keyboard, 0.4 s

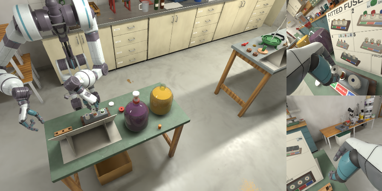R -699 1021 656, 63 75 -20, -30 0 -95, 24, tips 21 27 153, 22 89 155, 8 54 93. L -366 1055 827, 6 100 -3, -97 6 24, 15, tips 21 -33 153, 23 -81 155, 9 -55 79. Base. Camera 1185, 1 74 68, 100 -1 0

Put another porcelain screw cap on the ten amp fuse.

L> f21 x15
